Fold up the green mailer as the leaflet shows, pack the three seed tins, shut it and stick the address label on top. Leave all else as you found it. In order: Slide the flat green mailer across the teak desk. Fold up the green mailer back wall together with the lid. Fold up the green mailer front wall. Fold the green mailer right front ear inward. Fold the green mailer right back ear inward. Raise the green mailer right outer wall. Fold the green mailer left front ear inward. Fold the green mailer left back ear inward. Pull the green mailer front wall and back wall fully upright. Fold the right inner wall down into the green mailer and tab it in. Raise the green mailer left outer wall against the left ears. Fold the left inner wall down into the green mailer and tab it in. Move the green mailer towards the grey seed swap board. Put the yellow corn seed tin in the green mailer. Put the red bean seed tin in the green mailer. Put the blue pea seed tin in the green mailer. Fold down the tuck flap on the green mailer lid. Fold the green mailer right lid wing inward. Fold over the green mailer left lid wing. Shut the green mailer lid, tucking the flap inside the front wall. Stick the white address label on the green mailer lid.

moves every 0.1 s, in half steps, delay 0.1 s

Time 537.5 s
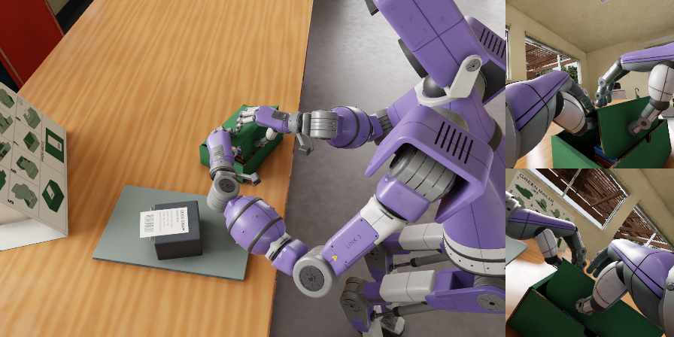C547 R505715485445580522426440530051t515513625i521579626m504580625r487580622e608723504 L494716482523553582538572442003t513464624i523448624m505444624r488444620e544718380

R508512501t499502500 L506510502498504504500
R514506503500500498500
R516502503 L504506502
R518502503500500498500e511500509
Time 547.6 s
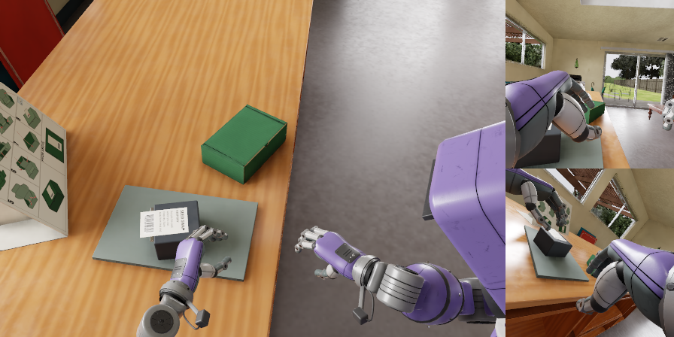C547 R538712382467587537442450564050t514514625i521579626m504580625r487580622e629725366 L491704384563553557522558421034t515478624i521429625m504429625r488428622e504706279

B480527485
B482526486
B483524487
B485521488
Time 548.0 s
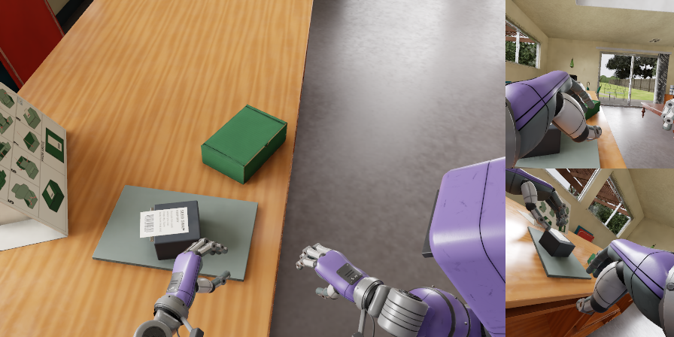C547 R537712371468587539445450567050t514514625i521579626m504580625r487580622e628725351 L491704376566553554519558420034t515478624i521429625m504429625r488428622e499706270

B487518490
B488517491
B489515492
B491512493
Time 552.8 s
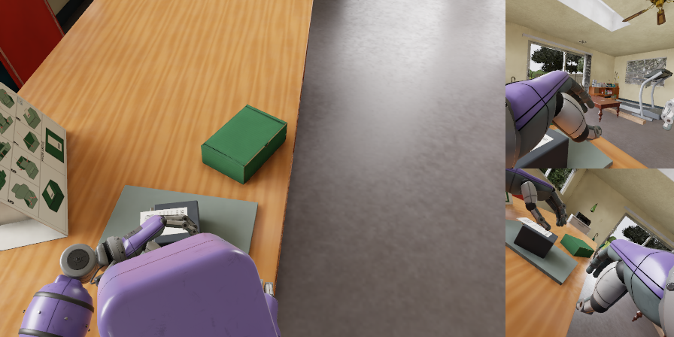C547 R506712354500587550500450587050t514514625i521579626m504580625r487580622e562725280 L473704387585553500464558427034t515478624i521429625m504429625r488428622e412706300

hold
hold
L476502504514496505500t500499500i500501500m500502500r500502500
L455504510529492512500t500496500i500504500m500505500r500505500
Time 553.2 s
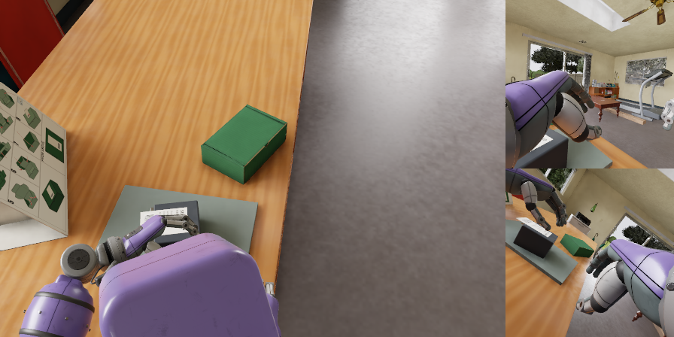C547 R507712354500587550500450587050t514514625i521579626m504580625r487580622e562725280 L471704388584554503464560429033t515478624i521429625m504429625r488429622e411706299

L445506510535490513500t500496500m500505500r500505500
L447506510537490513500t500496500i500504500
L447508510535490513500t500497500i500501500
L447506510535492513500t501487497i500507499m500504499
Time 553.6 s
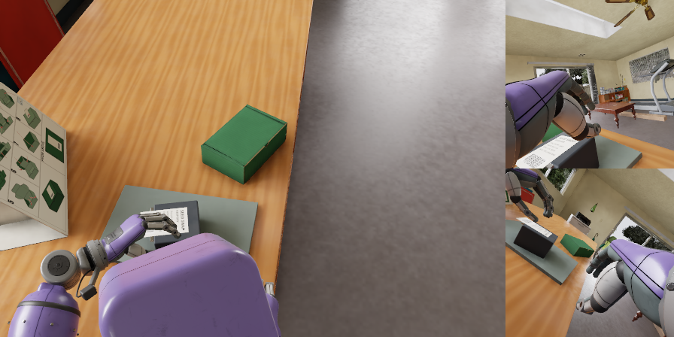C547 R506712354500587550500450587050t514514625i521579626m504580625r487580622e562725280 L459706391578558525462574444024t515473624i521434625m504434625r488434622e411708296

L447508510535492513500t500499500i500501500m500501500
L447508512535490513500t500492498i500505499m500503499
L449508510535490513500t499505501i500497500m500498500
L449508510535490513500
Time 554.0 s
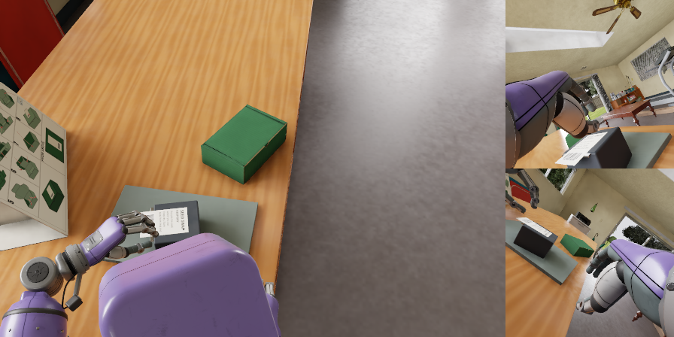C547 R506712354500587550500450587050t514514625i521579626m504580625r487580622e562725280 L447707394569556546458583463014t516466623i521438624m504437625r488434622e412710294

L449510512533490513500i500497501
L451512514533492513500
L451518516535492513500
L457526519533490513500
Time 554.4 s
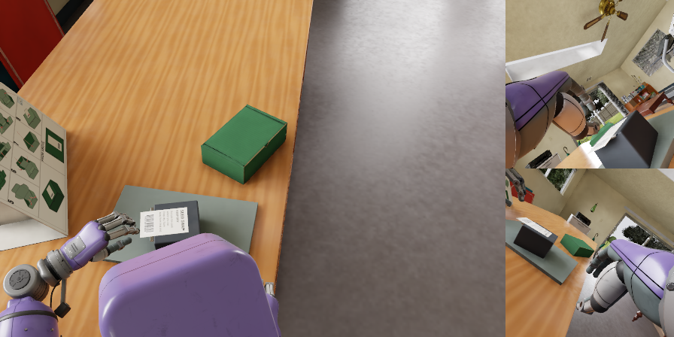C547 R506712354500587550500450587050t514514625i521579626m504580625r487580622e562725280 L437709397562549562452586480021t515471624i521435625m504434625r488434622e414710296

L478550528525492510500
L499566532517496507500
L506546522508498503500
hold
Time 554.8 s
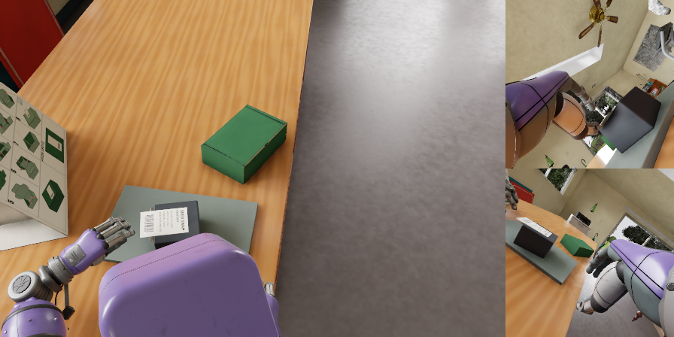C547 R506712354500587550500450587050t514514625i521579626m504580625r487580622e562725280 L433720404556540572448585493021t515471624i521435625m504434625r488434622e419708303

hold
hold
hold
hold
L518504521
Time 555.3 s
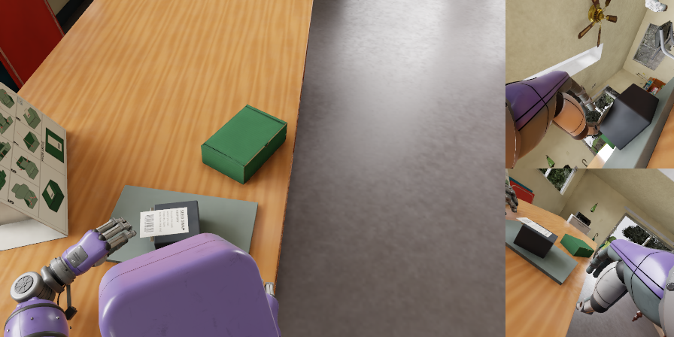C547 R506712354500587550500450587050t514514625i521579626m504580625r487580622e562725280 L433720404556540572448585493021t515471624i521435625m504434625r488434622e419708305

L533508538
L535508537
L522504524
L516502519
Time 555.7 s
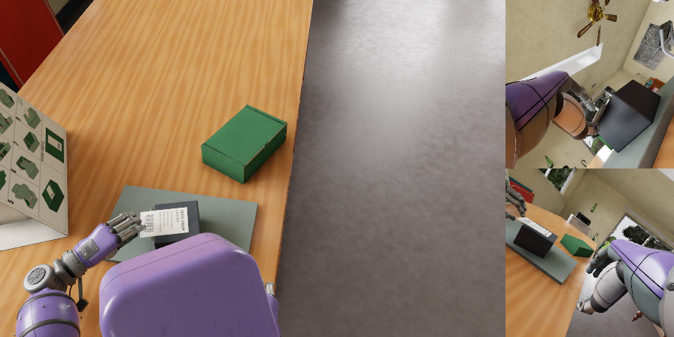C547 R507712354500587550500450587050t514514625i521579626m504580625r487580622e562725280 L438722410556540572448585493021t515471624i521435625m504434625r488434622e423704311

L513500517
L509500511
hold
hold
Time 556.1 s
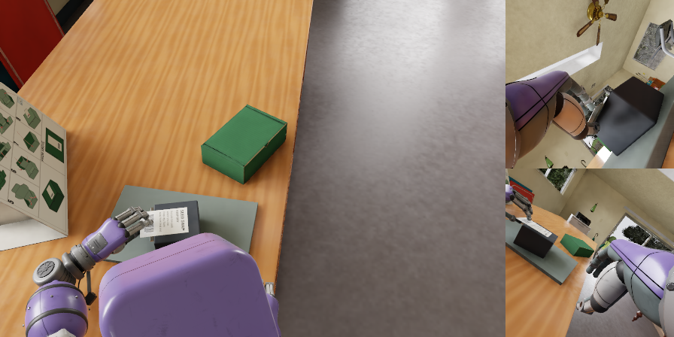C547 R506712354500587550500450587050t514514625i521579626m504580625r487580622e562725280 L441722413556540572448585493021t515471624i521435625m504434625r488434622e425701315

L500500500
Lt500498500i500503500m500502500r500503500
Lt500496500i500505500m500504500r500505500
Li500505500m500504500r500505500
Lt500497500i500505500m500505500r500505500
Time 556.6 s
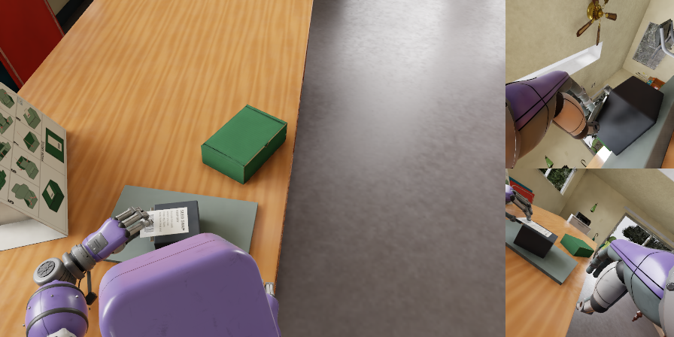C547 R506712354500587550500450587050t514514625i521579626m504580625r487580622e562725280 L441722413556541572448585493017t515469624i521437625m504436625r488436622e425701315

Lt500497500i500505500m500505500r500505500
Li500506500m500505500r500505500
Lt500497501i500506500m500505500r500505500
Lt500497500i500501499m500505500r500506500
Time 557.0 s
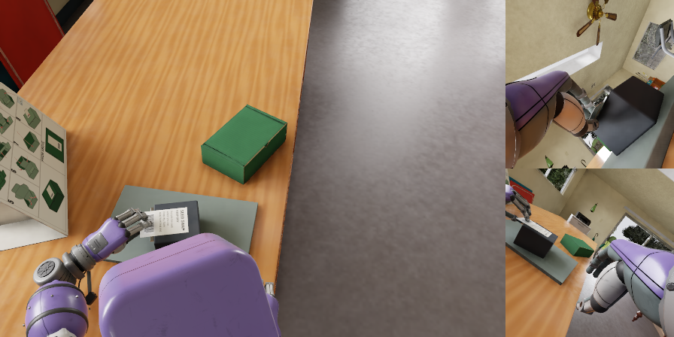C547 R506712354500587550500450587050t514514625i521579626m504580625r487580622e562725280 L441722413556540572448585493007t515465624i521444626m504443625r488444622e425701315

Lt500496500i500500499m500505500
Lt500495500m500504500
Lt500497500
Lt500496498i499505498m500500499r500503500
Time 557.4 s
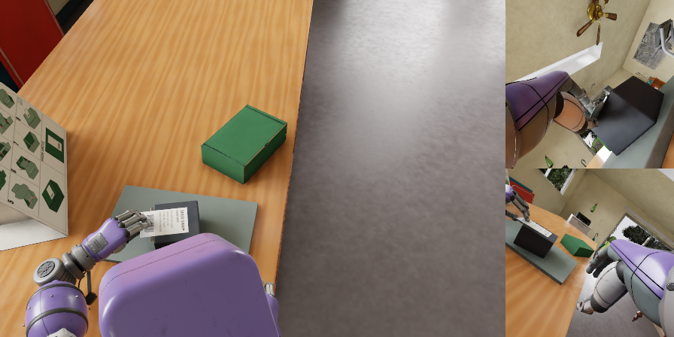C547 R506712354500587550500450587050t514514625i521579626m504580625r487580622e562725280 L441722413556540572448585493001t515462625i521443626m504448625r488449622e425701315

Lt501491496i499508497m500501498
Lt501493497i499507498m500501499
Lt501494498
Lt501493497i500508497m501502499
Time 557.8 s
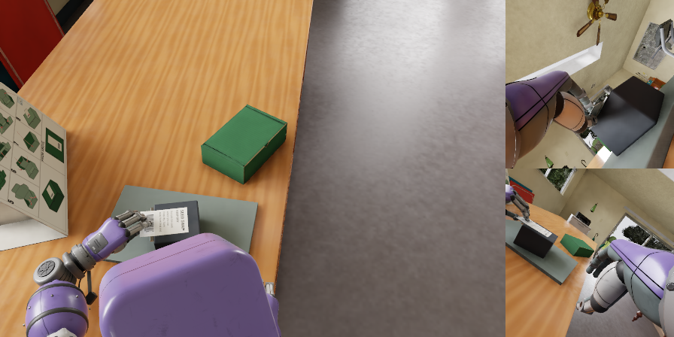C547 R506712354500587550500450587050t514514625i521579626m504580625r487580622e562725280 L442722413556540572448585493000t515459623i521444625m504449624r488451622e425701315

Lt501491497i500509497m501503499
Lt501489496
Lt501488495i499510496m500504498
L500500500
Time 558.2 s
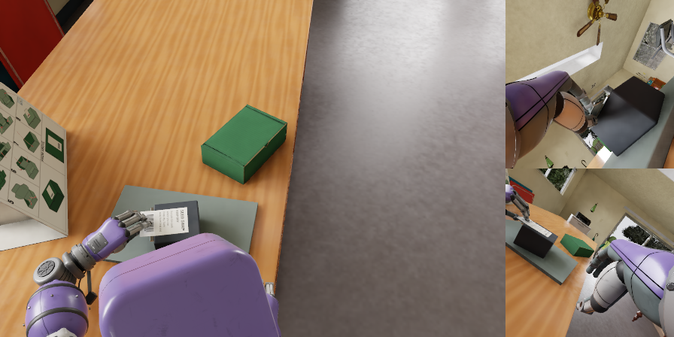C547 R506712354500587550500450587050t514514625i521579626m504580625r487580622e562725280 L441722413556540573448585493000t516459623i521444625m505449625r488452622e425701315

L502492500
L502482500
L506472500
L508462501i500507498m500505498e490514481
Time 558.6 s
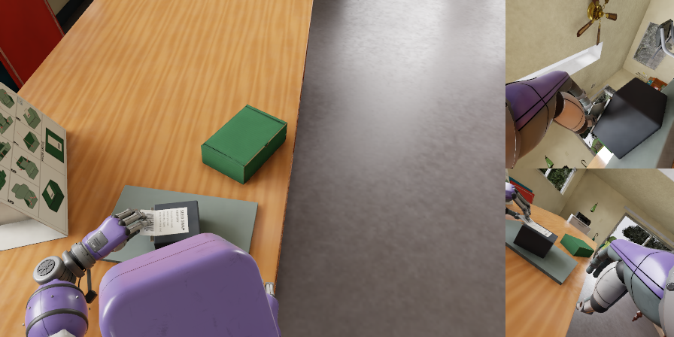C547 R506712354500587550500450587050t514514625i521579626m504580625r487580622e562725280 L442720413556541572448585493000t516459623i521447624m504449624r488452622e425702314

L512456501t500494498i500503499m500504498e491512483
L514452501t500493498i500504499
L514444501i500503499
L518434503
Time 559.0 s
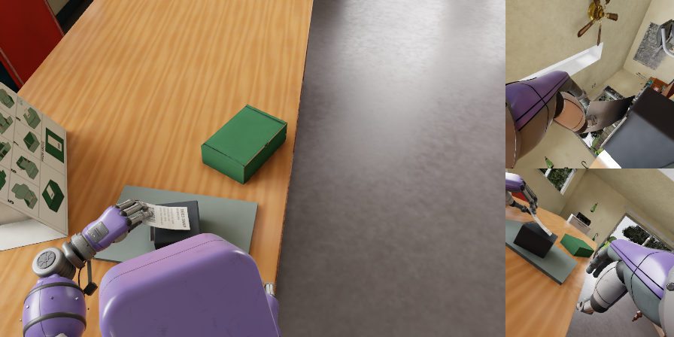C547 R506712354500587550500450587050t514514625i521579626m504580625r487580622e562725280 L444711414556541572448585493000t515459623i521447625m504449624r488452622e423705310

L520430502i500505498
L518436503
L510462501
L504486500
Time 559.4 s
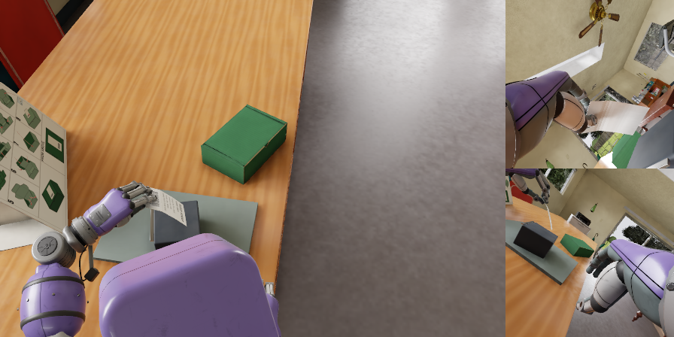C547 R506712354500587550500450587050t514514625i521579626m504580625r487580622e562725280 L448696414556541572447585493000t515459623i521447625m504449624r488452622e422705310

hold
L500500500
hold
Lm501505498 B500498501
